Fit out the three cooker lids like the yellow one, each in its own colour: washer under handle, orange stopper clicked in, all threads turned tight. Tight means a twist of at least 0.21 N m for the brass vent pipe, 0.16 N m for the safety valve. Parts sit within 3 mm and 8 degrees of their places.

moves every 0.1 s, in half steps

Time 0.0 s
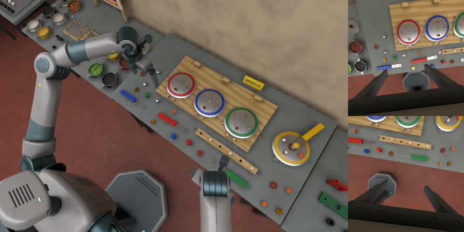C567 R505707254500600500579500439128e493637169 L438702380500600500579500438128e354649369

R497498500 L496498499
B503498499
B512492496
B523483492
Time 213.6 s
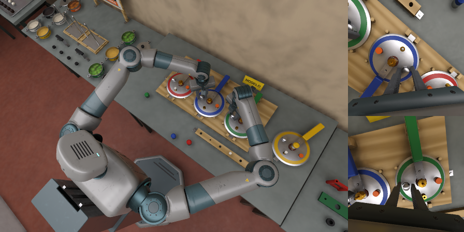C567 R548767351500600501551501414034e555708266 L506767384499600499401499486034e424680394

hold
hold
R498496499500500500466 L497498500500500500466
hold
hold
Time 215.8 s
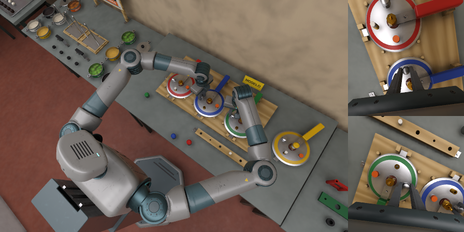C567 R548767351500600500412500548026e554711267 L506767384500600501579499561025e422689397

R497496500500642500500 L497496500500642500500
R497496500500642500500 L498496499500642500500
R497496500500642500500 L497496497500642500500
R497496500500642500500 L497496497500642500500
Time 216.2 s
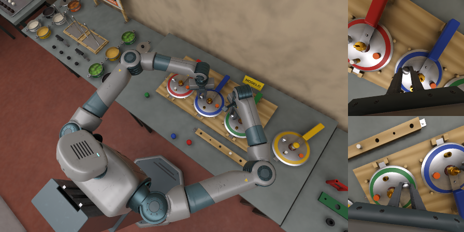C567 R548767351499600500472500596026e554713267 L506767384501600500599499487025e421691398

R497496500500642500500 L497496497500642500500
R497496500498642499500 L497496497500642500500e505506497
R497496500498642499500 L496496499500644500500
R496496499498642499500e497506503 L496496499500644500500
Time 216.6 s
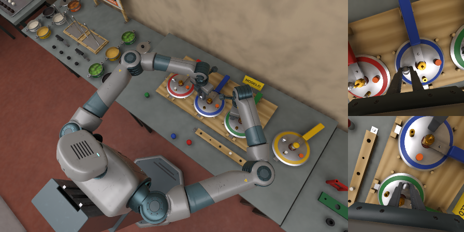C567 R548767351499600500540500592026e554715267 L506767384501600500568499427025e421692398

R496496499500618500500 L497496500500620500500
R496496499500576500500 L497496500500576500500
L497496500500536500500
L497496497
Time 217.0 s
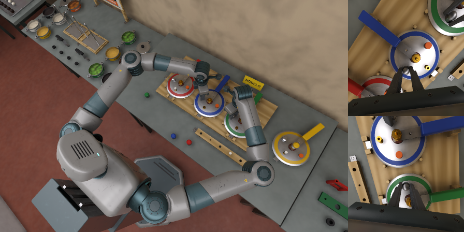C567 R548767351500600500585500552026e554715267 L506767384500600499513499401025e422693398

hold
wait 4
R496494499 L496494499
hold
hold
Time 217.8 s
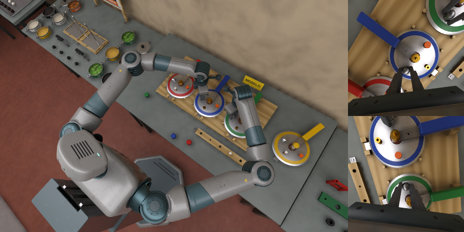C567 R548767351499600500586500551026e554715267 L506767384500600499512499401025e422693398

R497494500500502500510 L496496499500500500510
R497496500500502500508 L497496500500500500509
hold
R498500499 L497500500
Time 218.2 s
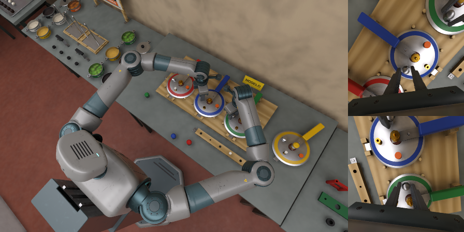C567 R548766351499600500586501551034e554715267 L506766384500600499512499401034e422693398

R498500499500476500500 L498500499500478500500
R498498499500434500500 L497500500500436500500
R497496497501394498500 L496498499500396500500
R496496499501372498500 L496498499501372498500
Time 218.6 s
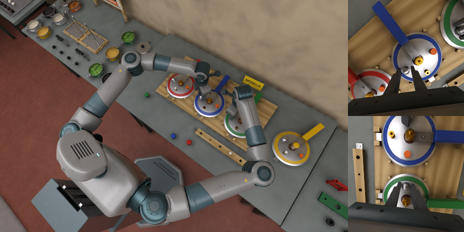C567 R548767351499600500563500578034e554715267 L506767384500600499545499411034e422693398

R496498499500362500500 L497498500501362498500
R497498500500360500500 L497498500500360500500
R497498500500358500500 L497498500500358500500
R497498500501358498500 L497498500500358500500e508490494
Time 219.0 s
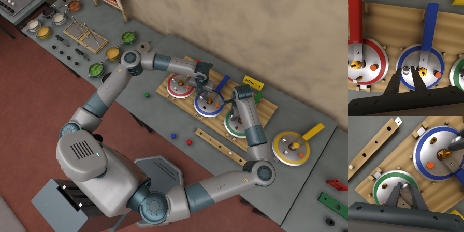C567 R548767351499600500490500600034e554713267 L506767384500600500595500468034e422692398

R498498499501358498500 L497498500500358500500
R498496499500358500500 L497496500500358500500
R498496499500358500500 L496498499500358500500
R497496500500358500500 L496498499501358498500
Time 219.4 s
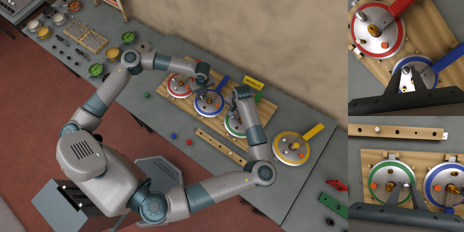C567 R548767351500600500429500570034e554711267 L506767384500600500593500536034e422689397

R497498500500360500500 L497498500501358498500
R497498500500360500500 L498496499501358498500
R497498500500358500500 L497496500500358500500e507488492
R497498500500358500500 L497498500500358500500
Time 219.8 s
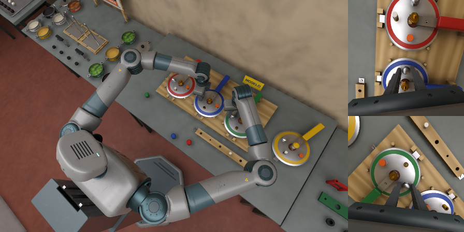C567 R548767351500600500401500490034e555710267 L506767384499600501531499595034e423688397

R498496499500358500500 L496498499500360500500
R497496497500358500500 L496498499501360498500
R497496497500358500500 L496498499501360498500
R496498499500358500500 L497496500501358498500
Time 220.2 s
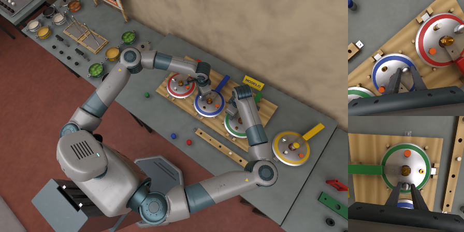C567 R548767351500600500437500422034e555709267 L506767384499600501455499590034e423685396

R497498500500360500500 L498498499500358500500
R497498500500360500500 L498498499500358500500
R497498500500358500500 L497498497500358500500e507488492
R497498500500358500500 L497498500500358500500
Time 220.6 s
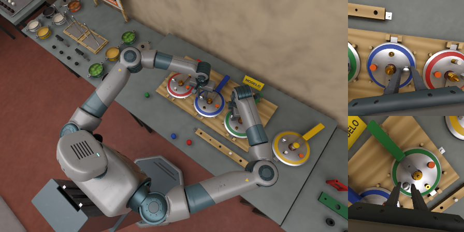C567 R548767351500600500510500401034e555708266 L506767384499600500405499531034e423683395

R497496500500382500500 L496498499500382500500
R497496500500424500500 L497498500500424500500
hold
hold
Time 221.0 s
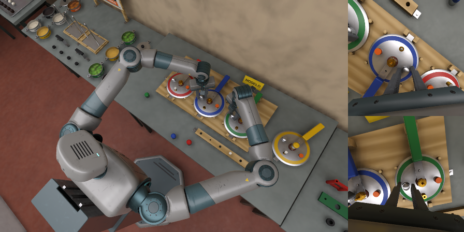C567 R548767351500600500550500414034e555708266 L506767384499600499401499489034e424681395

hold
hold
R497498497500500500466 L497498497501500498466
hold
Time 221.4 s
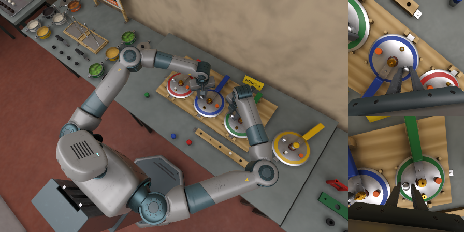C567 R548767351500600500551500414034e555708266 L506767384499600500401499489025e424681395

hold
hold
hold
hold
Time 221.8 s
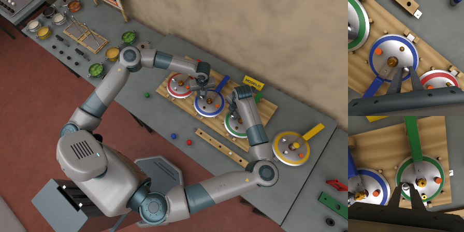C567 R548767351500600500551500414026e555708266 L506767384499600500401499489025e424681395

R497496500500508500500 L497498500500508500500
R497496500500544500500 L497498500500544500500
R497496500500588500500 L497498500500588500500
R497496500500622500500 L497498500498622499500
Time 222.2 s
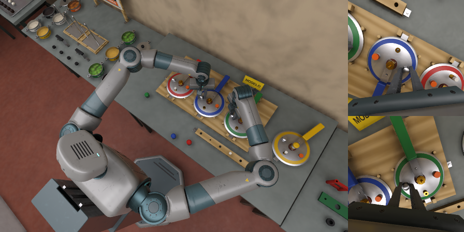C567 R548767351500600500525500403026e555708266 L506767384499600500401499516025e424682395

R497496500500638500500e498502509 L497498500498638499500
R497496500500644500500 L497498500500644500500e502516501
R497496500500646500500 L497496500500646500500
R498496499500646500500 L497496500500646500500
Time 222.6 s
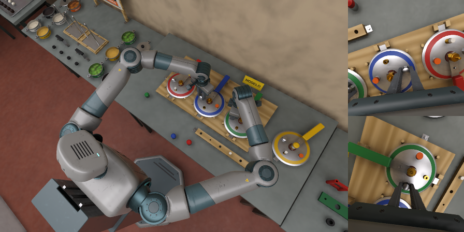C567 R548767351500600500449500414026e555708266 L506767384499600501442499582025e423684396

R498496499498646499500 L497496500500646500500
R497496497498644499500 L497496500500646500500
R496496499498644499500 L496496499500646500500
R496496499500646500500 L496496499500646500500
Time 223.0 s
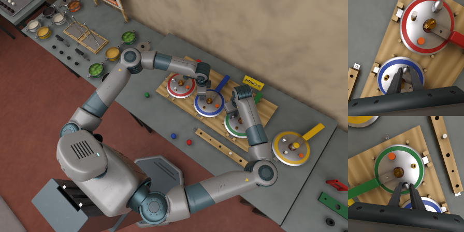C567 R548767351500600500406500467026e555709267 L506767384500600501509499600025e423687397

R496496499500646500500 L496496499499646502500
R496496499500646500500 L497496500499646502500
R496496499500646500500 L498496499500646500500
R497496500500646500500 L497496500500646500500
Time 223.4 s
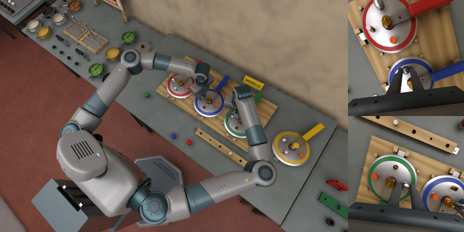C567 R548767351500600500411500546026e555711267 L506767384500600501579499562025e422689397

R497496500500646500500 L497496500500646500500
R497496500500646500500 L496498499500646500500e503512500
R496496499500646500500 L497498497500646500500
R496496499500646500500 L497496497500646500500
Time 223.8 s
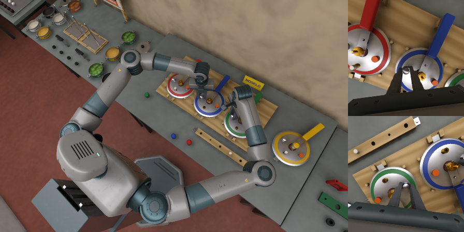C567 R548767351500600500472500596026e554713267 L506767384501600500599499486025e421691398

R496496499500638500500 L497496497500640500500
R497496500500600500500 L498496499500602500500
L496496499500560500500
R497496500500524500500
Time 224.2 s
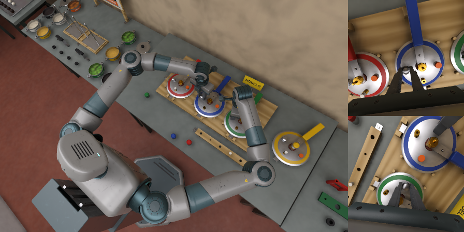C567 R548767351500600500533500594026e554714267 L507767384501600500572499431025e422692398

hold
hold
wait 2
R494496500500496500500 L494496500500496500500
R494496500500492500500 L494496500502492501500
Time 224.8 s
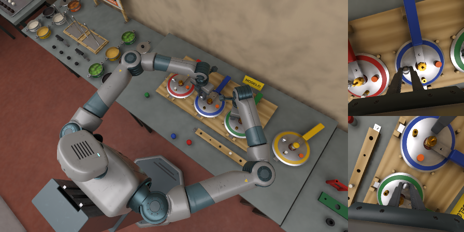C567 R548767351500600500534500594026e554714267 L507767384501600499571499430025e421692398

L494496500502490501500
hold
L497496500500496500500
hold
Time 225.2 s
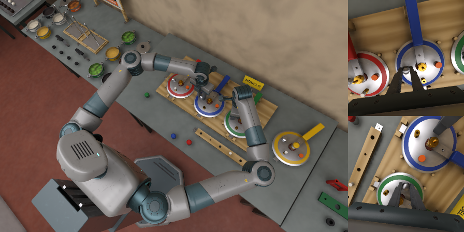C567 R548767351500600500531500595026e554714267 L506767384501600500574499432025e422692398

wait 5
L497496500
hold
hold
R497496497 L496496502500498500500
R498496496500502500500
hold
L496496499500498500510
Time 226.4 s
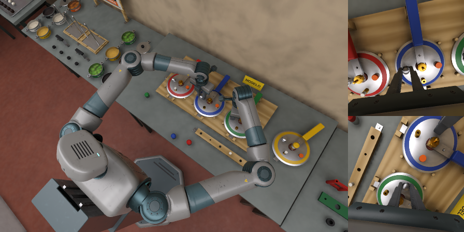C567 R548767351500600500532500595026e554714267 L506767384500600500574500433025e422692398

L496496499500498500509
hold
hold
R498496499 L498494499
L498470499
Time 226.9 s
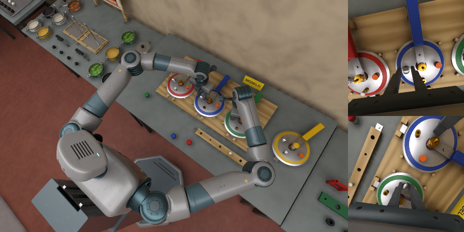C567 R548767350500600500532500595026e554714267 L506766384500600500575500434034e422692398

L498440499
L498414499
L497408500
L496430499
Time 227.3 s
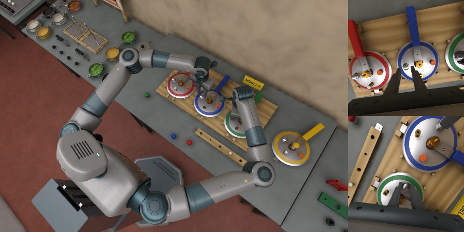C567 R548767350499600500532500595026e554714267 L506756384500600500575500434034e421686397

hold
hold
hold
hold
hold
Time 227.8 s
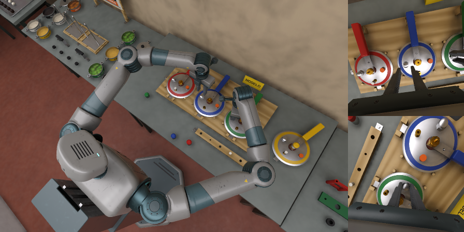C567 R548767350500600500532500595026e554714267 L506751384500600500575500434034e421684397

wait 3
L497500500
hold
hold
R496496499500500500510
R496496499500500500508
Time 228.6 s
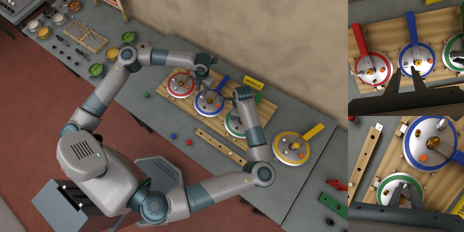C567 R548767350500600500532500595035e554714267 L506751384500600500575500434034e421684397

hold
hold
R498482499e500484506
R498454499e503456505
